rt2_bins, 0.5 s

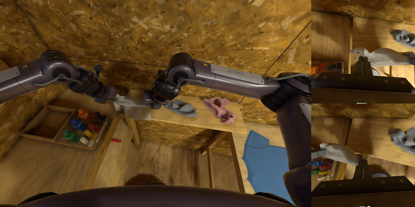R 491 33 1178, 37 33 -87, 16 -94 -29, 2. L 519 201 1176, 38 -22 -90, -22 -96 14, 2. Base. Head 0 52. Camera 132 2 1634, 62 0 -79, 0 -100 0

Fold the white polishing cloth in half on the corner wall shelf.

0 172 122 121 120 129 116 255 172 121 118 135 130 130 255 128 128 128 128 128
